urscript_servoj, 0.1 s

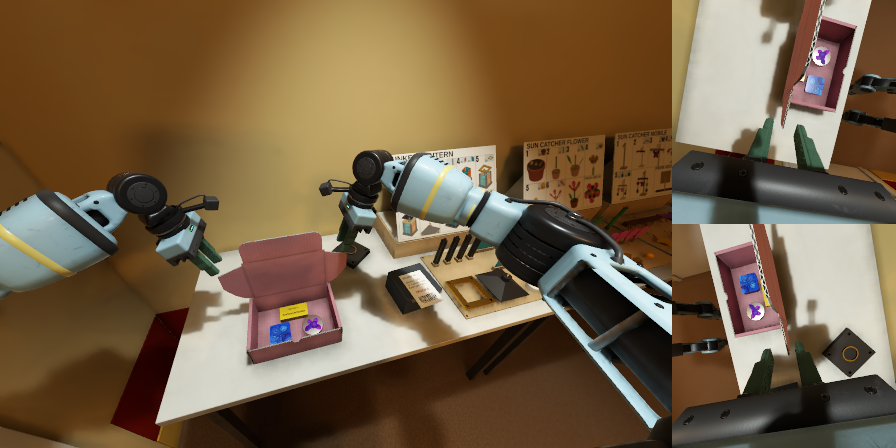R joints 105 20 -78 66 95 -86 -52, 597 -80 989, -4 30 -95, 99 13 0, 31. L joints 99 45 -72 87 92 -86 -42, 560 231 986, 4 -30 -95, -99 -13 0, 30. Torso joints 452. Base. Camera 172 -10 1380, 79 -9 -61, -12 -99 0
servoj([1.8265, 0.3504, -1.3656, 1.1585, 1.6501, -1.4969, -0.9115]) # right
rq_move(184) # right
servoj([1.7193, 0.7774, -1.2488, 1.5160, 1.6096, -1.5032, -0.7328]) # left
rq_move(186) # left
set_torso([0.452])
set_base([0.000, 0.000, 0.0000])

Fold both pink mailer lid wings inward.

servoj([1.8265, 0.3462, -1.3659, 1.1503, 1.6483, -1.4966, -0.9153]) # right
servoj([1.7188, 0.7768, -1.2487, 1.5136, 1.6091, -1.5024, -0.7349]) # left
set_base([-0.002, 0.000, -0.0025])
